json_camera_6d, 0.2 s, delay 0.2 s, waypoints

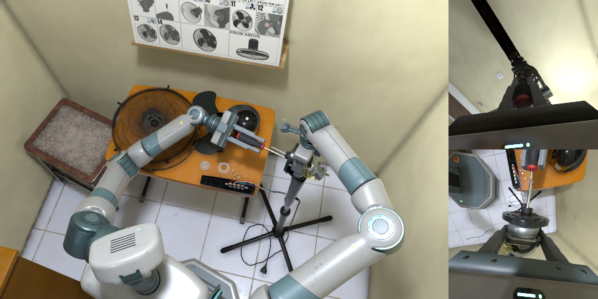R 268 47 1386, 5 45 89, 52 -78 36, 81. L 125 -15 1454, 87 42 -26, 43 -90 -1, 30. Base. Camera 2259, -3 -44 -90
{"right": {"position": [0.268, 0.047, 1.386], "rotation": [-0.856, -0.444, 0.265, 0.515, -0.778, 0.361], "gripper": 0.081}, "left": {"position": [0.125, -0.015, 1.454], "rotation": [0.240, 0.101, 0.966, 0.433, -0.901, -0.014], "gripper": 0.030}, "base": [0.000, 0.000, 0.000]}

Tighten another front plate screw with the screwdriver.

{"right": {"position": [0.267, 0.047, 1.386], "rotation": [-0.856, -0.441, 0.269, 0.514, -0.778, 0.361], "gripper": 0.071}, "left": {"position": [0.124, -0.014, 1.455], "rotation": [-0.238, 0.818, 0.524, 0.437, -0.392, 0.810], "gripper": 0.020}, "base": [0.000, 0.000, 0.001]}
